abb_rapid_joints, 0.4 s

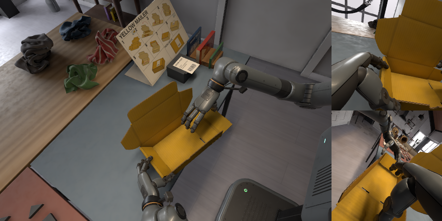R joints 11 29 -15 122 66 -82 -33, 473 -89 91, 2 19 -98, 27 95 19, 96, tips 17 -32 109, 31 125 111, 6 126 112, -20 126 108. L joints -4 43 -11 118 70 -43 32, 521 164 73, -1 -80 -60, -100 3 -3, 92, tips 17 3 123, 28 -97 125, 6 -113 123, -17 -98 121. Torso joints 662. Base. Camera 328 303 794, 36 -42 -83, -84 -53 -10
T_ROB_R: MoveAbsJ [10.7,28.7,-14.9,122.3,65.9,-82.1,-33.1], vmax, fine, tool0;
T_ROB_R: g_MoveTo 96.0;
T_ROB_R: Set_thumb [17.2,-32.4,109.4];
T_ROB_R: Set_index [31.2,124.7,110.7];
T_ROB_R: Set_middle [5.6,125.9,111.9];
T_ROB_R: Set_ring [-20.0,125.8,108.0];
T_ROB_L: MoveAbsJ [-4.3,42.5,-11.2,118.3,69.9,-43.3,31.9], vmax, fine, tool0;
T_ROB_L: g_MoveTo 91.6;
T_ROB_L: Set_thumb [16.8,3.1,122.9];
T_ROB_L: Set_index [28.2,-97.4,125.4];
T_ROB_L: Set_middle [5.6,-112.6,122.6];
T_ROB_L: Set_ring [-17.2,-97.9,121.1];
Set_torso [661.9];
Set_base [0.0,0.0,0.0];

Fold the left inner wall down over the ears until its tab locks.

T_ROB_R: MoveAbsJ [19.4,21.0,-31.8,110.9,45.5,-74.5,-25.2], vmax, fine, tool0;
T_ROB_R: Set_thumb [17.3,-32.6,109.3];
T_ROB_R: Set_index [31.4,124.7,110.8];
T_ROB_R: Set_middle [5.6,125.9,111.8];
T_ROB_R: Set_ring [-20.4,125.7,108.0];
T_ROB_L: MoveAbsJ [-3.4,42.7,-11.9,117.1,70.1,-44.8,32.9], vmax, fine, tool0;
T_ROB_L: g_MoveTo 76.7;
T_ROB_L: Set_thumb [17.4,1.3,123.1];
T_ROB_L: Set_index [28.2,-96.2,125.6];
T_ROB_L: Set_middle [5.6,-104.1,124.9];
T_ROB_L: Set_ring [-17.7,-98.5,121.2];
